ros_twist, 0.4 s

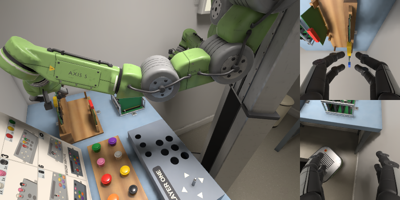R 237 -301 76, 44 37 -82, 69 -72 4, 126, tips 18 -74 147, 18 74 147, -18 74 147, -18 -74 147. L 660 171 210, 36 -53 -77, 84 55 1, 25, tips 18 20 146, 18 -21 146, -18 -20 146, -18 21 146. Base. Camera 266 609 551, 6 -80 -60, -99 -10 3

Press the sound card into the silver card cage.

right_twist: {linear: {x: 0.000, y: 0.000, z: 0.000}, angular: {x: 0.00, y: 0.00, z: 0.00}}
right_gripper: {position: 0.126}
right_thumb: {thumb_x: 0.000, thumb_y: 0.000, thumb_z: 0.000}
right_index: {index_x: 0.000, index_y: 0.000, index_z: 0.000}
right_middle: {middle_x: 0.000, middle_y: 0.000, middle_z: 0.000}
right_ring: {ring_x: 0.000, ring_y: 0.000, ring_z: 0.000}
left_twist: {linear: {x: 0.006, y: -0.018, z: -0.039}, angular: {x: 0.00, y: 0.00, z: 0.00}}
left_gripper: {position: 0.002}
left_thumb: {thumb_x: 0.000, thumb_y: -0.032, thumb_z: -0.011}
left_index: {index_x: 0.000, index_y: 0.044, index_z: -0.016}
left_middle: {middle_x: 0.000, middle_y: 0.044, middle_z: -0.017}
left_ring: {ring_x: 0.000, ring_y: -0.043, ring_z: -0.017}
cmd_vel: {linear: {x: 0.000, y: 0.000}, angular: {z: 0.000}}
